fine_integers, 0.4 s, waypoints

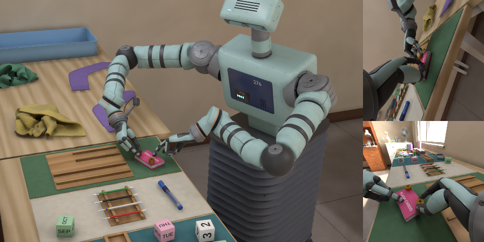R 509 -160 31, -33 62 -71, 88 47 0, 4, tips 10 26 103, 14 50 107, 5 37 54. L 450 -72 12, 37 -4 -93, -62 74 -27, 0, tips 28 -65 79, 24 -92 102, 5 -34 53. Base. Camera 1491 948 868, -66 -61 -44, -70 72 4
50902,-16008,3053,-12478,-20788,-5074,438,1012,2632,10330,1371,4957,10670,548,3703,5386,45014,-7218,1191,-9990,26109,-2388,0,2759,-6531,7950,2374,-9223,10154,456,-3416,5347,0,0,0

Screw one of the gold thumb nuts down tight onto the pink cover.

51052,-16052,2855,-12491,-20769,-5097,0,1479,4405,9640,1722,2737,9616,547,3803,5303,45136,-7064,-63,-9974,26311,-1597,0,2774,-6520,8010,2497,-6810,10558,456,-3418,5337,-3,-2,2
